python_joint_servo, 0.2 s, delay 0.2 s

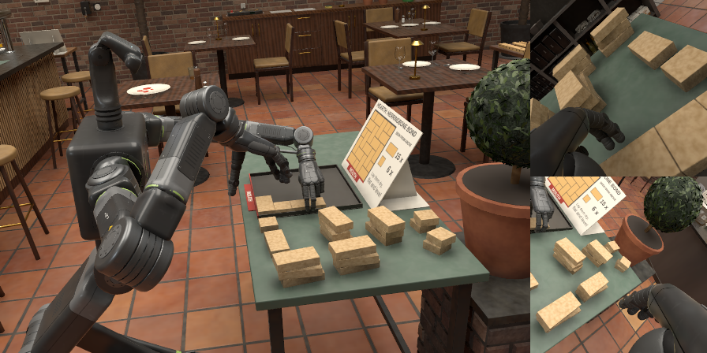R joints 108 81 -59 128 -78 91 -149, 332 -290 349, 0 0 -100, 94 35 0, 96, tips 15 -12 123, 21 106 124, 4 106 125, -13 107 122, -28 104 102. L joints 77 32 -82 53 121 -73 -84, 568 181 31, 0 -7 -100, 8 99 -7, 65, tips 15 -6 125, 24 -86 126, 6 -86 126, -10 -40 65, -22 -39 59. Torso joints 269. Base. Camera 198 -1231 783, 15 90 -41, 98 -19 -7
right.servo_j([1.884, 1.414, -1.033, 2.240, -1.359, 1.587, -2.597])
right.gripper.move(0.096)
right.move_thumb(0.015, -0.012, 0.123)
right.move_index(0.021, 0.106, 0.124)
right.move_middle(0.004, 0.106, 0.125)
right.move_ring(-0.013, 0.107, 0.122)
right.move_little(-0.028, 0.104, 0.102)
left.servo_j([1.345, 0.565, -1.425, 0.917, 2.107, -1.275, -1.468])
left.gripper.move(0.065)
left.move_thumb(0.015, -0.006, 0.125)
left.move_index(0.024, -0.086, 0.126)
left.move_middle(0.006, -0.086, 0.126)
left.move_ring(-0.010, -0.040, 0.065)
left.move_little(-0.022, -0.039, 0.059)
torso.move(0.269)
base.move(0.000, 0.000, 0.000)

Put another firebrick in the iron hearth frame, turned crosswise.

left.servo_j([1.351, 0.570, -1.422, 0.927, 2.107, -1.280, -1.460])
left.gripper.move(0.070)
left.move_thumb(0.015, -0.005, 0.125)
left.move_index(0.024, -0.091, 0.126)
left.move_middle(0.006, -0.091, 0.126)
left.move_ring(-0.010, -0.040, 0.066)
left.move_little(-0.021, -0.040, 0.059)
